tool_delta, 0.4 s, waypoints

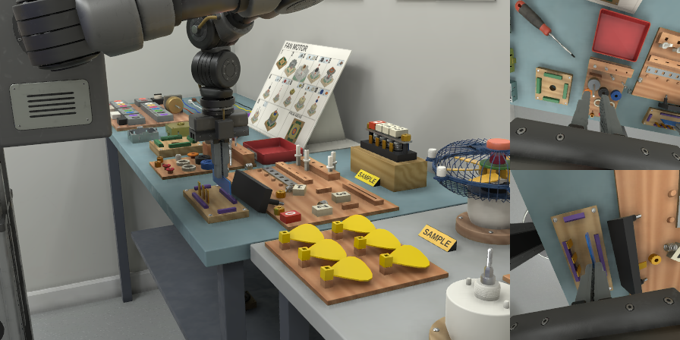R -81 351 1194, 0 100 0, 93 0 37, 2. L -95 200 1569, 0 100 0, 37 0 -93, 17. Base. Camera 1274, -1 28 96, 100 3 0

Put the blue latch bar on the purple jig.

R499501506500500500498 L500500500 B500500500
